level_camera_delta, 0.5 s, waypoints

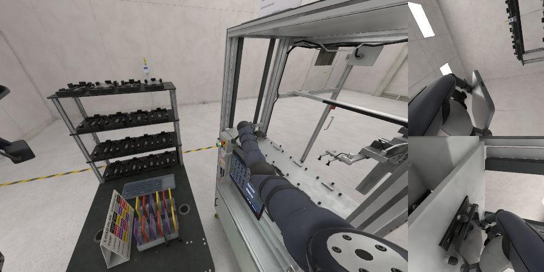R 337 473 779, 78 60 16, -20 0 98, 46, tips 15 6 124, 16 91 125, 6 44 67, -9 40 59, -21 40 53. L -452 46 240, -96 18 21, -11 43 -89, 48, tips 15 -4 125, 15 -88 126, 6 -45 63, -10 -43 56, -22 -42 51. Base. Head -29 32. Camera 823, 0 52 85, 100 0 0

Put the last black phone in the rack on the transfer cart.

R498436456511485504485t501525498i501472498m500501495r500501498l500502497 L500500499500500500485t500474498i501523498m500501500r500501500l501501501 B500500500 E502500
